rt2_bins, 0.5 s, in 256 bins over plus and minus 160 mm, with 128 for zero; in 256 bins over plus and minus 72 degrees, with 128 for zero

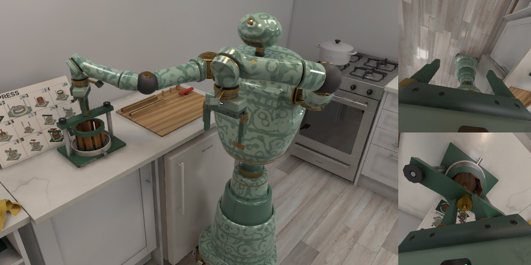R 488 -581 202, 0 0 -100, 75 66 0, 33. L 505 144 379, 0 0 -100, 0 -100 0, 110. Base. Camera 1223 599 894, -68 -52 -52, -61 79 2

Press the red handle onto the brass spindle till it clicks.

0 128 128 133 128 128 128 139 128 128 128 128 128 128 0 128 128 128
